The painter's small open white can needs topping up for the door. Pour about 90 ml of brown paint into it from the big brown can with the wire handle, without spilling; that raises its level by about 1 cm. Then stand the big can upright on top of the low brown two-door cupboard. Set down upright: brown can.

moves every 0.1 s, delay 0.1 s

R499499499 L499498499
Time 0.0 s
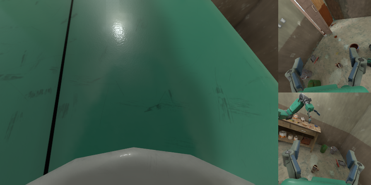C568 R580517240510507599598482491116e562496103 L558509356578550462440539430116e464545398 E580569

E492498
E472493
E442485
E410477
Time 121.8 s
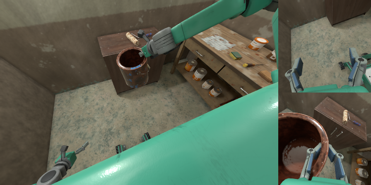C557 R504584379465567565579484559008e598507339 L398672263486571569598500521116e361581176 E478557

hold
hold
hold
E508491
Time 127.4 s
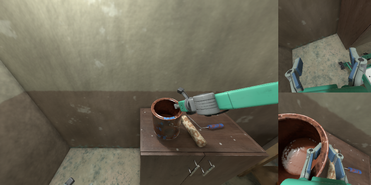C533 R558592360492567573596484525008e630514288 L416679293513571569598500482116e349588227 E500533

E463545
E459550
E470535
hold
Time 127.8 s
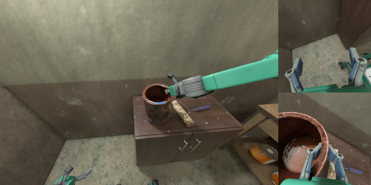C541 R542589368484568572592484536008e622511305 L409676285504571570600500494116e350585210 E493541

hold
hold
hold
hold
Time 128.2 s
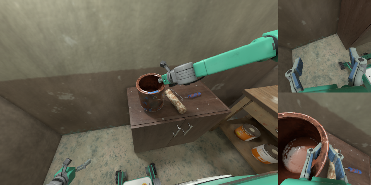C545 R535588371480568571590484541008e618510313 L406675280500571570600500500116e352584203 E490545

hold
R501501502498500504500
R500508507497500506500
R500516514496500508500
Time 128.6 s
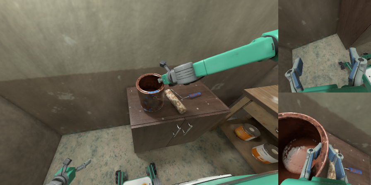C545 R534589372479568570590485541008e618511313 L406675280500571570600500500116e352584203 E490545

R499520518495500509500
R500520517496500509500
R499517513496500508500
R500513507
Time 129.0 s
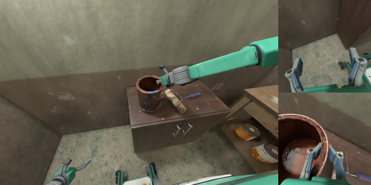C545 R534599380473569567590494542008e617518316 L406675280500571570600500500116e352584202 E490545

R500509501498500505500
R500507498
R500508496
R501509496
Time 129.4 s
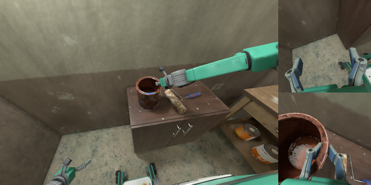C545 R534605383471569566591498542011e616523317 L406675280500571570600500500116e352584203 E490545

R502508498
R502504498
hold
hold
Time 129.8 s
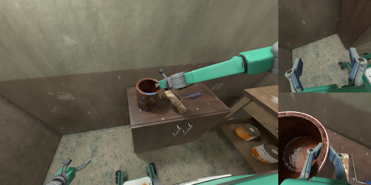C545 R534609384470569566591498542008e616526318 L406675280500571571600500500116e352584203 E490545

hold
R502501497498500502540
R502503497500500499540
R502503497500500500540
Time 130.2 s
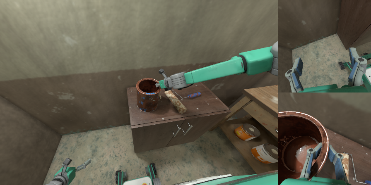C545 R534609384471569566591498542008e616526318 L406675281500571571600500500116e352584203 E490545

R502503497499500502540
R502502498499500502540
R502500499499500501527
R501499499
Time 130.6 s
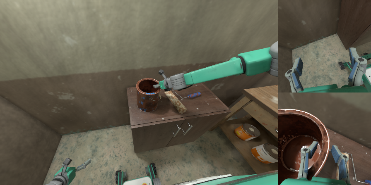C544 R534610384472569567591497542047e616527319 L406675281500571571600500500116e352584203 E490545

hold
hold
R502493497
R503484495
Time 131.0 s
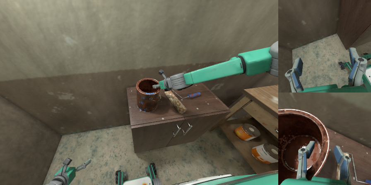C544 R534610384471569566591498542056e616527319 L406675281500571571600500500116e352584203 E490545

R507472490
R512463483
R520463476
R529470469499500499500
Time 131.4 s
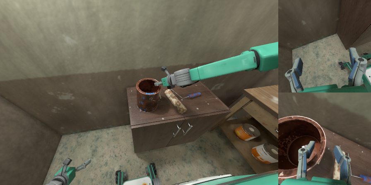C545 R537600379471569566591498542056e621520314 L406675281500571571600500500116e352584203 E490545

R535479465
R536484465
R531489470
R523492478
